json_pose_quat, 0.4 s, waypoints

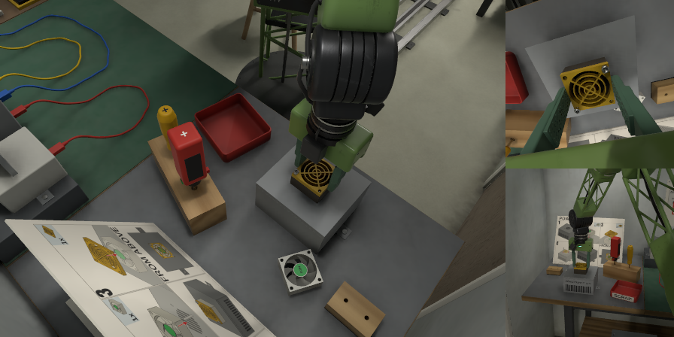R 814 153 917, 0 0 -100, 46 89 0, 59. Camera 1173 131 1472, -52 -13 -85, -26 96 1
{"arm": {"position": [0.814, 0.153, 0.917], "rotation": [0.000, 0.235, 0.972, -0.001], "gripper": 0.059}}

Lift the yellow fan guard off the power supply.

{"arm": {"position": [0.814, 0.153, 0.920], "rotation": [0.000, 0.235, 0.972, 0.000], "gripper": 0.050}}
